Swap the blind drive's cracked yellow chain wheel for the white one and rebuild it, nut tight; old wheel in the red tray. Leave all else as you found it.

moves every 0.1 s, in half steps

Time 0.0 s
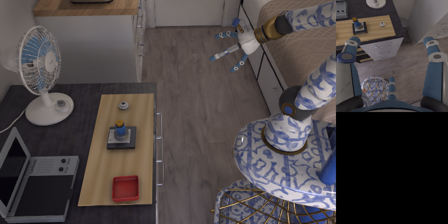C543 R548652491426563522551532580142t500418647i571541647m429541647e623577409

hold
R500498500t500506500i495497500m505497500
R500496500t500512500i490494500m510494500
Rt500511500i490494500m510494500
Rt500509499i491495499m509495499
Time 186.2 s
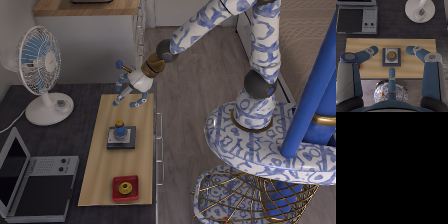C543 R457670450436577499536531588070t500457647i537522646m463521646e562573451

hold
hold
hold
hold
hold
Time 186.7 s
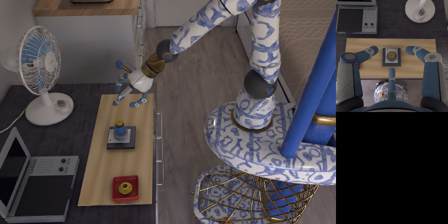C543 R457670450436577499536531588070t500457647i537522646m463521646e562573451

done
